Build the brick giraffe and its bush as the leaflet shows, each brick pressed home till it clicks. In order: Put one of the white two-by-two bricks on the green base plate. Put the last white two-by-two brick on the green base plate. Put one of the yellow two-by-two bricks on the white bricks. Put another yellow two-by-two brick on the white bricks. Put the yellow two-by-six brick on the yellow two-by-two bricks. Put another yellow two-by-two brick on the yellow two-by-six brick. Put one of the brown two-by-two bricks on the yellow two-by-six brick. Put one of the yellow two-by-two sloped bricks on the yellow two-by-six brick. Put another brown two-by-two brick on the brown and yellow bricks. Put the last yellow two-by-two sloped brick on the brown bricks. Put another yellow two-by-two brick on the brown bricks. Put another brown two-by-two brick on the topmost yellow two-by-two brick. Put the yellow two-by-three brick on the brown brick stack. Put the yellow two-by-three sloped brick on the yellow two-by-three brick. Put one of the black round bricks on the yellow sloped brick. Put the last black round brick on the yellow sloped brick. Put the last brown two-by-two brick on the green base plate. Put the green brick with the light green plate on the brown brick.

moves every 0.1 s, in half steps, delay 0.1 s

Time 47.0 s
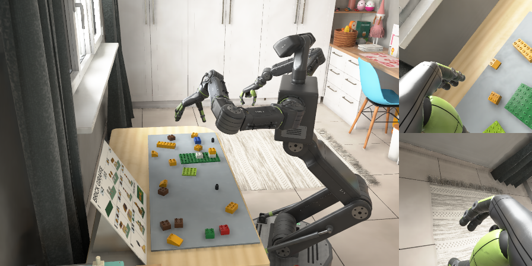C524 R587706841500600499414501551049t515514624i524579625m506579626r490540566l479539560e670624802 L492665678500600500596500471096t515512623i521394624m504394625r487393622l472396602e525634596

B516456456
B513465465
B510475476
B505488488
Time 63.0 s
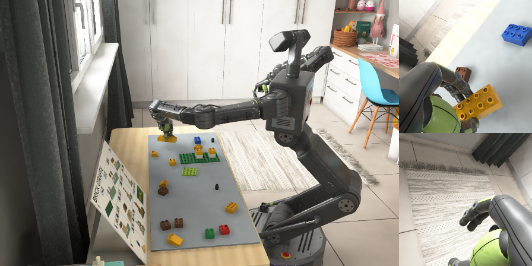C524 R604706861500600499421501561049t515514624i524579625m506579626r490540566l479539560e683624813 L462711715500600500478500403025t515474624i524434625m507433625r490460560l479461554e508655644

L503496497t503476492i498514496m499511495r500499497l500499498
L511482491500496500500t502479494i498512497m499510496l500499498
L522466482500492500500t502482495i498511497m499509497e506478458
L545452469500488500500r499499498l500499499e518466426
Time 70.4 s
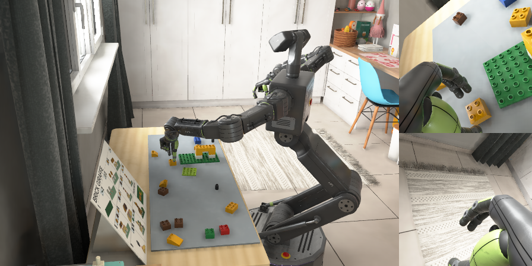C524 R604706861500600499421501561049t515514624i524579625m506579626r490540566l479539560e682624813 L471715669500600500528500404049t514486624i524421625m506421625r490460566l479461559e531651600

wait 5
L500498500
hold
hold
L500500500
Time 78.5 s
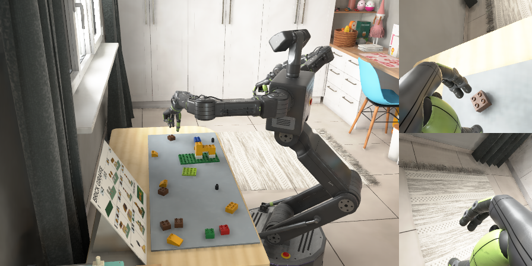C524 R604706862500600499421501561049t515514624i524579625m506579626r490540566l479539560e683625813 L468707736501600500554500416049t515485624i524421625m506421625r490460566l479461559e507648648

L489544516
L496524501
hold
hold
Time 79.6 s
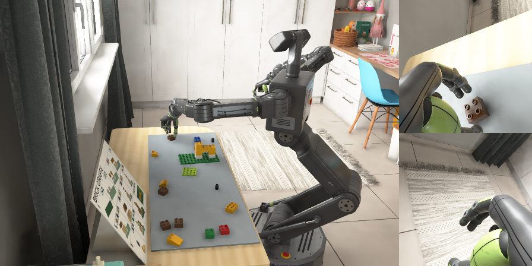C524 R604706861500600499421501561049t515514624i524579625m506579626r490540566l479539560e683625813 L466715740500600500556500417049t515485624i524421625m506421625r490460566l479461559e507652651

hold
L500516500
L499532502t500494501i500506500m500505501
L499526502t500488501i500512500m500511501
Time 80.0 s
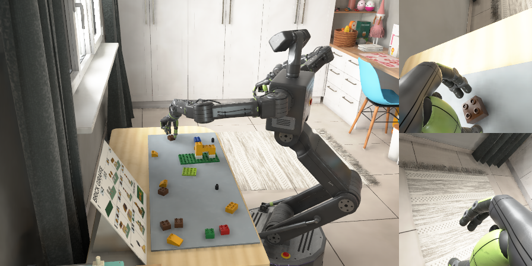C524 R604706861500600499421501561049t515514624i524579625m506579626r490540566l479539560e683625813 L466719740500600500556500417047t515485624i524422626m506422625r490460566l479461559e507654651

L498508499t500488500i500512500m500512500
Lt500490500i500506500m500506500
L501494498t500499500m500503500
L501484498t501486496i499507498m500506498r500499499l500500499
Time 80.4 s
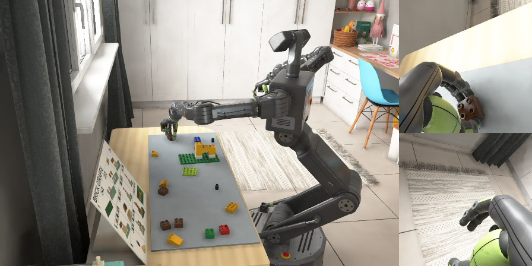C524 R604706861500600499421501561049t515514624i524579625m506579626r490540566l479539560e683625813 L465720740500600500556500417029t515476625i524432626m506431626r490460566l479461559e507654652

L501470498t502473490i498514495m499513494r500500497l500500497
L507458492t503465486i498518494m499516493l501500497
L510452486t503468487r500500497
L505466489t504466486i498518494m500516493r500500497l501499498
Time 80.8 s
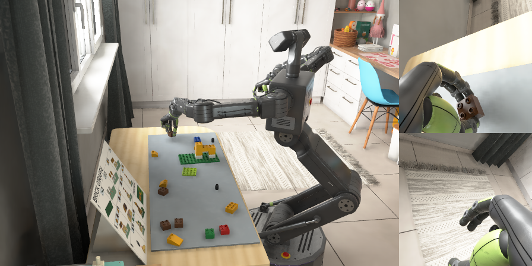C524 R604706861500600499421501561049t515514624i524579625m506579626r490540566l479539560e683625813 L466712739500600500556500417026t515473624i524433625m506433625r490460563l479461557e507651649

Ll501499498
Lt504468488i498517495m499515494r500500497l500500498
Lt503470489i498516495m499514494r500500497l500500498
L503496497t503474491i498514496m499513495l500500498
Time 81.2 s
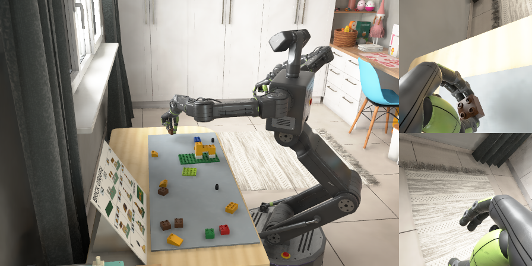C524 R604706861500600499421501561049t515514624i524579625m506579626r490540566l479539560e683625813 L467711739500600500556500417026t515473624i524433625m506433625r490460560l479460554e507650649

L510482488500502500500t503476492i498513497m499511496r500499498l500499498
L520466475500504500500t503478493i498512497r500499498l500499498e503476470
L538452457500510500500t502479493m499510496e508472444
L552448438500516500500i498512496r499499499l500499499e516474425
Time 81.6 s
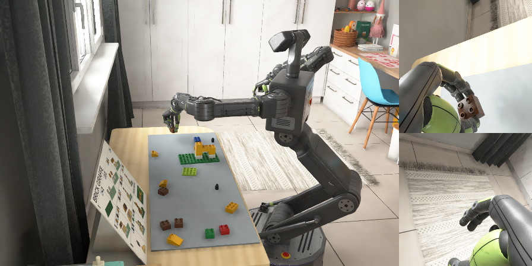C524 R604706862500600498421501561049t515514624i524579625m506579626r490540566l479539560e683625813 L471704734500600500553500415026t516474624i524433626m506432625r491459557l479459552e508646642

Re495492503 L561450428502518501500t502480494e523476415
L564456425501516498500t502476492i498513496m500511496r499498499
L566466424499518498500t503471490i498515495m500513495
L566468424501518498500t503469488i498516495m500514494
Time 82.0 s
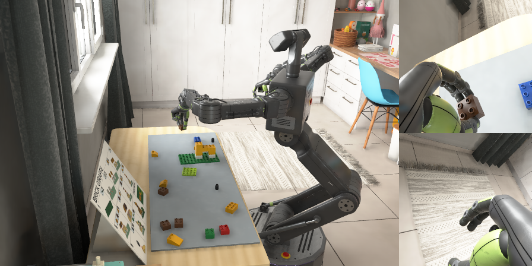C524 R604706861500600499421501561049t515514624i524579625m506579626r490540566l479539560e682624813 L485695718499600500542501409026t516474624i523433625m506433625r490458556l478458551e514642623

L568478420501518498500
L568484418501518498500t503469488
L568496418499518498500
L566506417499518498500
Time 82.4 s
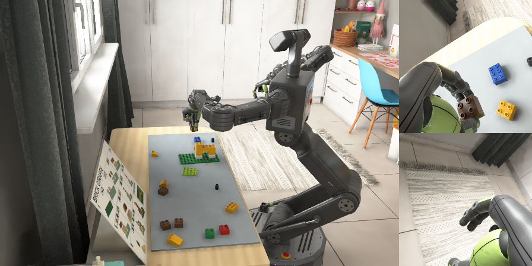C524 R604706861500600499421501561049t515514624i524579625m506579626r490540566l479539560e682624813 L500692701499600501530501405026t516473624i523433625m507433625r490458556l478458551e526643605

L561522420501518498500t503471489m499514495
L553536428501516498500t502472490i498515495m499513495
L533542451t502473490
L512540472t502473491i499514496m499512495
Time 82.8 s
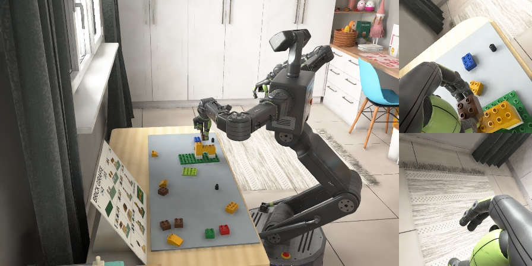C524 R605706861500600499421501561049t515514624i524579625m506579626r490540566l479539560e682624813 L511698686499600501520501402026t515474624i523433625m507433625r490458556l478458551e540646592

L501526490t502474491
hold
hold
hold
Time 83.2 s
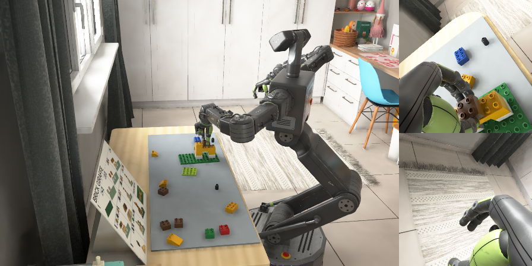C524 R604706861500600499421501561049t515514624i524579625m506579626r490540566l479539560e682624813 L511702685500600501520501402026t515474624i524433625m506433625r490458556l478458551e541647592

Lt503475492i498513496m499512496
hold
hold
L498500501m500511496
hold
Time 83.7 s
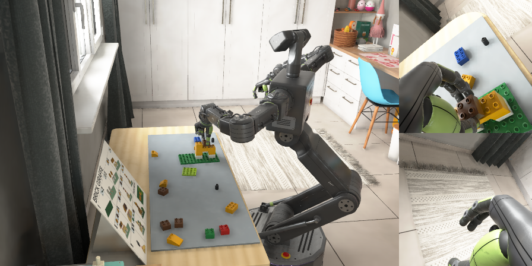C524 R604706861500600499421501561049t515514624i524579625m506579626r490540566l479539560e682624813 L511702685500600501520501402026t515474624i524433625m506433625r490458556l478458551e541647592

hold
hold
L494506498500502500500
L492510498502504501500
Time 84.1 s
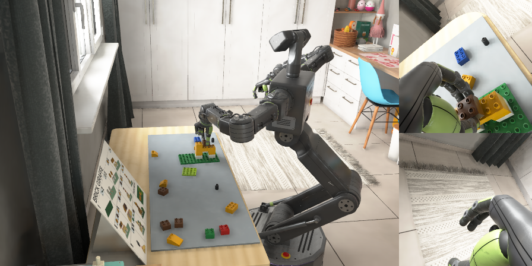C524 R604706861500600499421501561049t515514624i524579625m506579626r490540566l479539560e682624813 L510702685500600500519501402026t515474624i524433625m506433625r490458556l478458551e541647592

L494510498
L496508499500502500500
L496504501
hold
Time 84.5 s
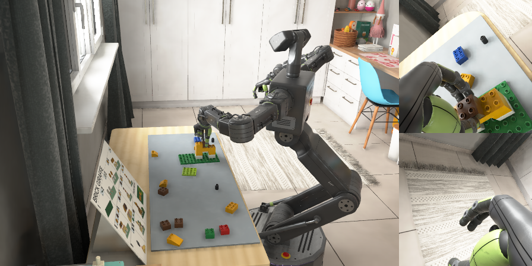C524 R604706861500600499421501561049t515514624i524579625m506579626r490540566l479539560e682624813 L510704685500600501517501402026t515474624i524433625m506433625r490458556l478458551e540647592

L496502499
L497502495
L501502496
L504502499t502473491i498515496m499512495
L501502502t502472490m499513495
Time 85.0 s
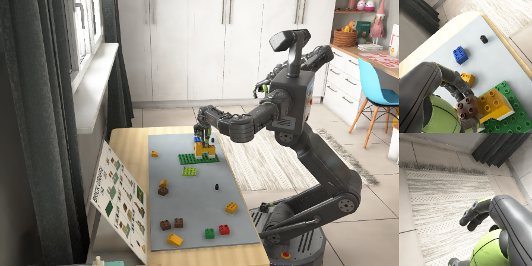C524 R604706861500600499421501561049t515514624i524579625m506579626r490540566l479539560e682624813 L510704685499600501517501402026t515474624i524433625m506433625r490458556l478458551e541647592

L497502503i498515495
hold
L496506499m500512495
L499516498
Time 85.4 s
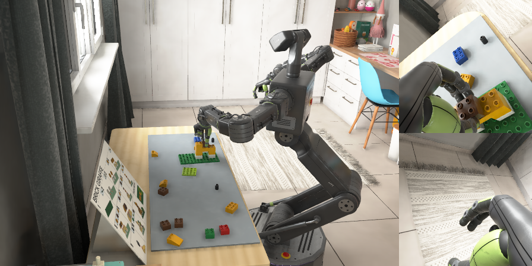C524 R604706861500600499421501561049t515514624i524579625m506579626r490540566l479539560e682624813 L510704686500600501517501402026t515474624i523433625m506433625r490458556l478458551e540647592

L499524498
L499522498t503470489i498515495m499513495
Lt503468488m499514495
Lt504466487i498516495m499515494
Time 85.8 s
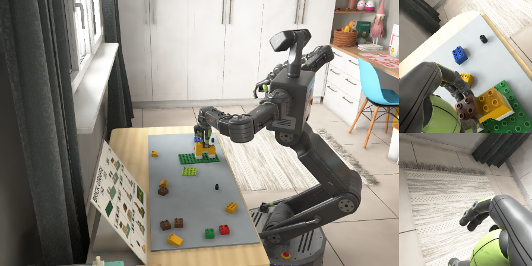C524 R605706861500600499421501561049t515514624i524579625m506579626r490540566l479539560e682624813 L510705686499600501518502402025t515474624i523434625m506433624r490458556l478458551e540647592

Lt504466486
Lt503473491i499513497m500512496
L497510497t501491498i500504499m500504499
L495502496t500501500i500499500m500499500
L497500497t500503500i499497500m500497500
L497496497t499500500i499500500m500500499
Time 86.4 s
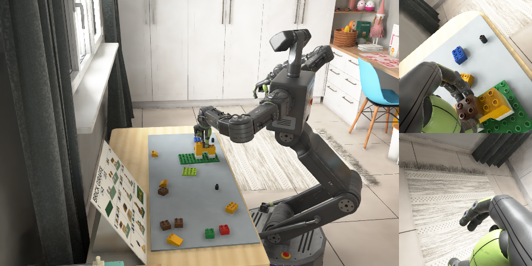C524 R604706861500600499421501561049t515514624i524579625m506579626r490540566l479539560e682624813 L510705685500600501517501402029t515476624i524432625m506432625r490458556l478458551e540647592

L499484498t500501500i500499500m500499500
L494470500t500509500i500491500m500492500r500501502l500501501
L472456502t500510500i501490500m500489501r501503503l500501504
L446452505t500508500m500492501r500502506l500501503
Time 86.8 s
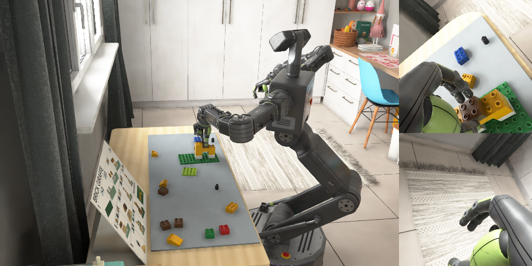C524 R604706861500600499421501561049t515514624i524579625m506579626r490540566l479539560e682624813 L509701685500600501517501402039t515481624i523427625m506427625r490458557l478459552e540646593

Re500502500 L419462507500502500500t500503500r500501504l501501505e462484530
L399476510498504499500r500500503l500500503
L390490511t500499500r500500502l500500503
L390504511500502500500r500500502l500500502
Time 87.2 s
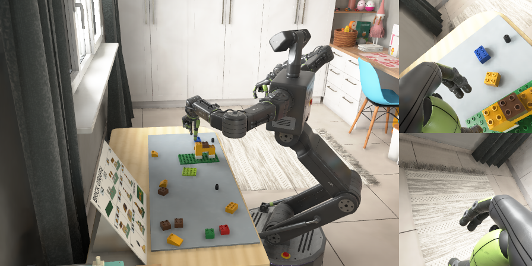C524 R604706861500600499421501561049t515514624i524579625m506579626r490540566l479539560e682624813 L490693687500600501516501401050t515486624i524421625m506421625r490460562l478460557e530644601

L391514509500502500500r500500502
L393524508499502502500r500500502
L397536509499502502500r500500502l501500501e450514569
L402546508499502502500e456514572
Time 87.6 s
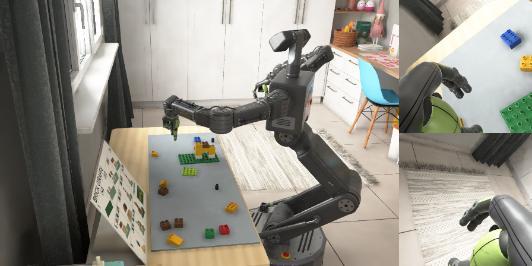C524 R604706861500600499421501561049t515514624i524579625m506579626r490540566l479539560e682624813 L467697689500600501514501401049t515485624i524421625m506421625r490460565l478460558e519647615

L410560507499502502500
L422568504499502502500l500501501
L449564502
L475550501
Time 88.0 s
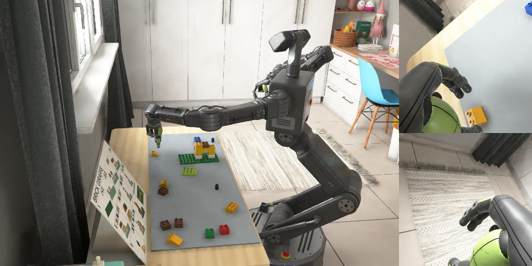C524 R604706861500600499421501561049t515514624i524579625m506579626r490540566l479539560e682624813 L449710691501600501512500401049t515485624i524421625m506421625r490460566l479461560e511653631

L490528497499500502500
L497508497
hold
hold
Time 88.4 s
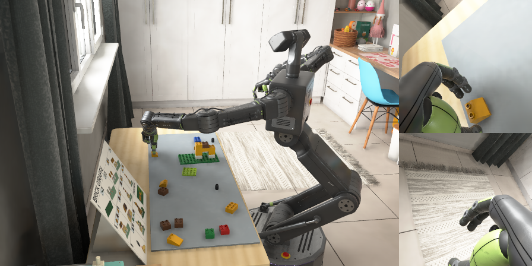C524 R604706861500600499421501561049t515514624i524579625m506579626r490540566l479539560e682624813 L447715691500600500512500401049t515485624i524421625m506421625r490460566l479461560e511656633

hold
hold
L501498498
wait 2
L502518499
L504534501t500494500i500506500m500506500
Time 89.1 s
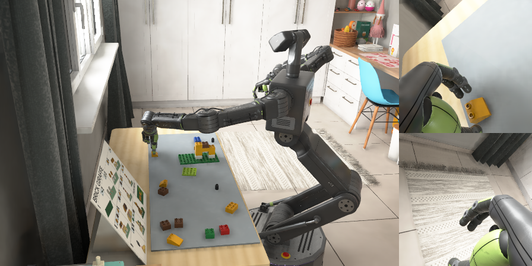C524 R604706861500600499421501561049t515514624i524579625m506579626r490540566l479539560e682624813 L447717691500600500512500401049t515485624i524421625m506421625r490460566l479461560e511656633

L502528501t500488500i500512500m500512500
L500510500m500512500
Lt500490500m500505500
L501494498t500503500i500502500
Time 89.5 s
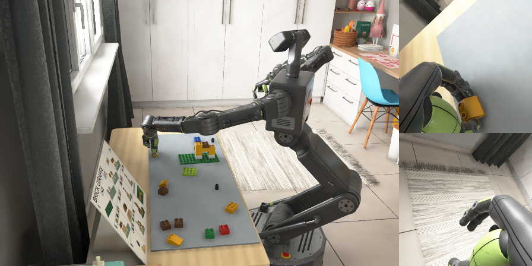C524 R604706861500600499421501561049t515514624i524579625m506579626r490540566l479539560e682624813 L447720691500600500512500401029t515476624i524432625m506432626r490460566l479461560e511658634

L501484498t501489497i499506499m500507497r500499499l500500499
L502472499t503475491i498513496m500514494r500500497l501500497
L509458498t504463485i498517494m499518492
L514452496t504465486i498517494m499517493r500500497l501499497e505468476
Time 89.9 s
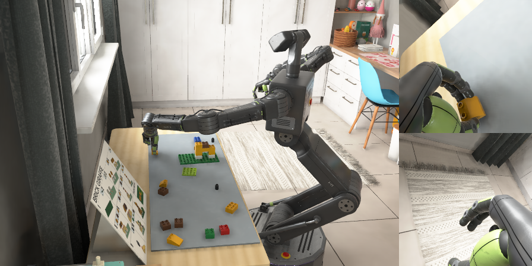C524 R604706861500600499421501561049t515514624i524579625m506579626r490540566l479539560e682624813 L448715691500600500512500401026t515474624i524433625m506433625r490460563l479461558e511656632

L511466497t504465486i498518494m499518493r500500497l501499497e503476484
hold
Lr500500497l500500498
Lt503467487i497516495m500517493l500500498
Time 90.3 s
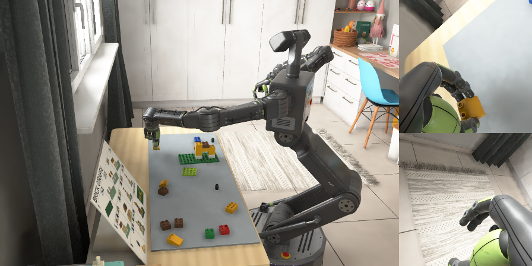C524 R604706861500600499421501561049t515514624i524579625m506579626r490540566l479539560e682624813 L449711691500600500512500401025t515474624i524433625m506433625r490460560l479460555e512653629

L502496499t503471489i498514495m500515494r500499497l500500498
L513482498t503473491i498514496m499514495l500499498
L528466496t503474491i498513496r500499498l500499498
L556454494t502475492m499513495
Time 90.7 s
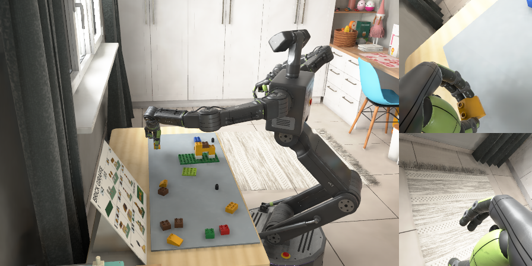C524 R604706861500600499421501561049t515514624i524579625m506579626r490540566l479539560e682624813 L452707691500600500512500401026t515474624i524433625m506433625r490459557l479459552e513651626

L579448492501498498500r499499499l500499499
L592450492t502476492i499512496
L598456493501498498500r500499499e544476436
L600464492t502474491i499513496r500498499e545478438
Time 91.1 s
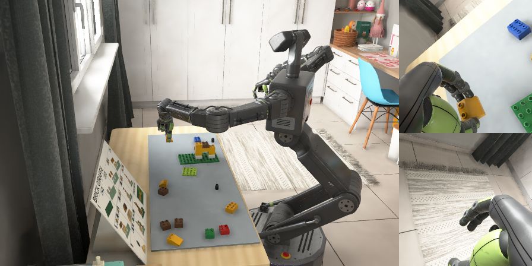C524 R604706861500600499421501561049t515514624i524579625m506579626r490540566l479539560e682624813 L471697690500600500513500401026t515474624i524433625m506433625r490458556l478458551e521645611

L600470492501498496500t503471490i498514496m499515494
L602478493t503470489i498515496
L604486493501498498500
L605494491501498498500
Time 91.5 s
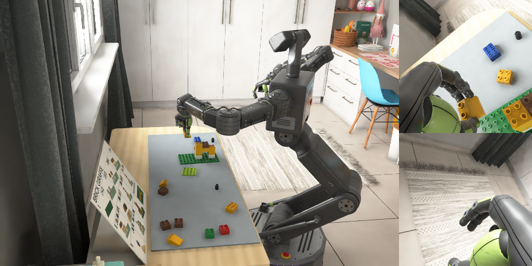C524 R604706861500600499421501561049t515514624i524579625m506579626r490540566l479539560e682624813 L493692688500600501515500401026t515474624i523433625m506433625r490457556l478458551e531644599

L603504491499498496500
L597520491499498496500t502472490
L586534492
L556542494
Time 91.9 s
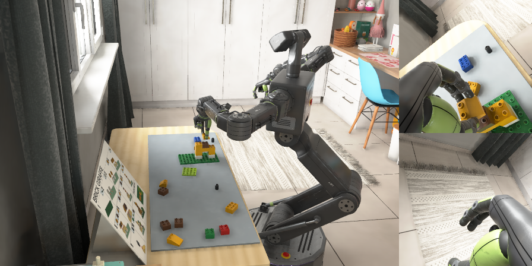C524 R604706861500600499421501561049t515514624i524579625m506579626r490540566l479539560e682624813 L515696687502600500516500401026t515474624i524433625m506433625r490457556l478458551e541646592

L526540495501500498500t502473491i498514496m500514495
L507524498
hold
hold
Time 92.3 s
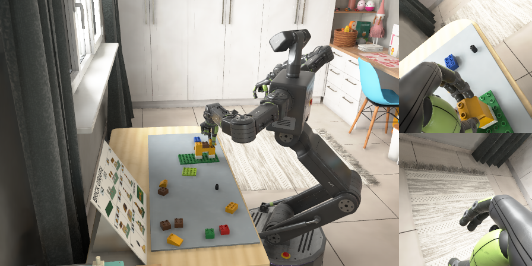C524 R604706861500600499421501561049t515514624i524579625m506579626r490540566l479539560e682624813 L518702686502600500516500401026t515474624i523433625m506433625r490457556l478458551e542647591

L498500499t502474492i499513496m500513495
Lt502475492
hold
L498500501i499512496
hold
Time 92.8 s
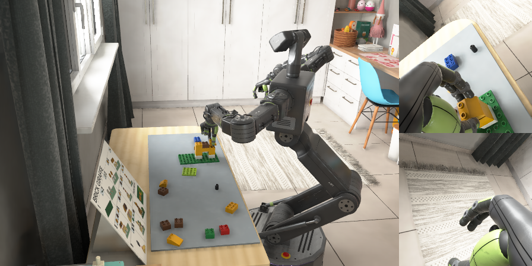C524 R604706861500600499421501561049t515514624i524579625m506579626r490540566l479539560e682624813 L518702686502600500516500401026t515474624i524433625m507433625r490457556l478458551e542647591

hold
L498500499
hold
hold
L494506500501498502500
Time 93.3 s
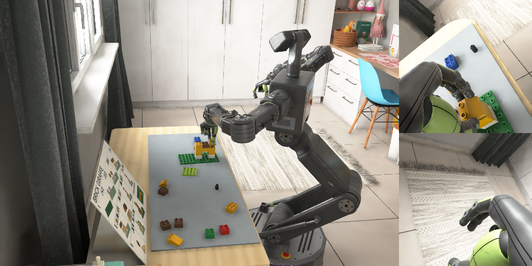C524 R604706861500600499421501561049t515514624i524579625m506579626r490540566l479539560e682624813 L518702686503600500516500401026t515474624i524434625m507433625r490457556l478458551e542647591

L490510499501496504500
L492510500
L496508501
L496504501
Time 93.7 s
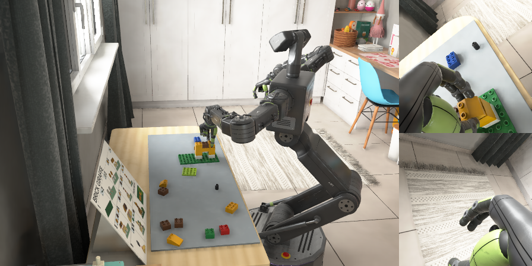C524 R604706861500600499421501561049t515514624i524579625m506579626r490540566l479539560e682624813 L517704687501600501518501402026t515474624i524434625m507433625r490457556l478458551e542647591

L496502501
L497502497
L498502493
L501502496t503474491
L504502499
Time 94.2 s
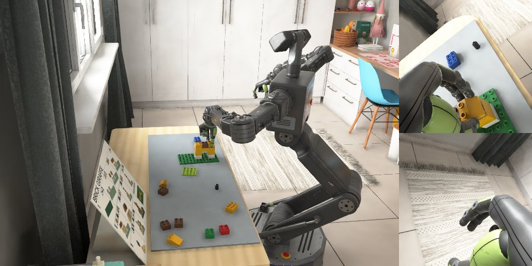C524 R604706861500600499421501561049t515514624i524579625m506579626r490540566l479539560e682624813 L516704686500600501518501402026t515474624i525434625m507433625r490457556l478458551e542647591

L501504502500500500500
L497504503
Lt504472490i498513496m499514494
L496506499
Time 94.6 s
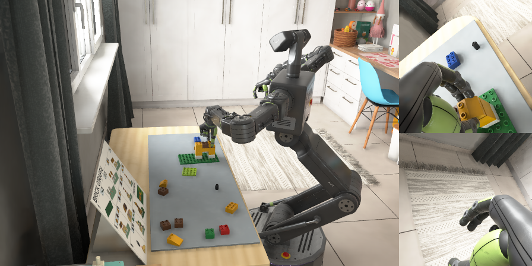C524 R605706861500600499421501561049t515514624i524579625m506579626r490540566l479539560e682624813 L517704687500600501518501402026t515474624i525434625m507433625r490457556l478458551e541647591

L497516497
L499524498
L499522498t503471490
Lt503470489i497514496m499515494
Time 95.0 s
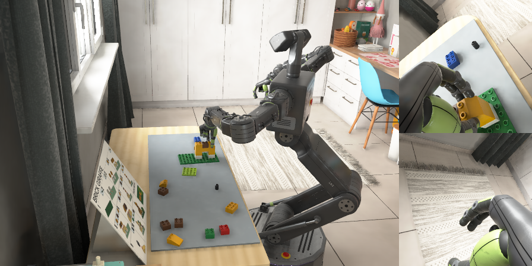C524 R605706861500600499421500561049t515514624i524579625m506579626r490540566l479539560e682624813 L517705687500600501518501402026t515475624i525434625m507434625r490457556l478458551e541647591

Lt503467488i497515496m499516494
Li497515495
Lt503474492i498512497m499512496
L497510497t501491498i500504499m499504499
L495504496t500501500i500499500m500499500
L495502496t500503500i500497500m500497500
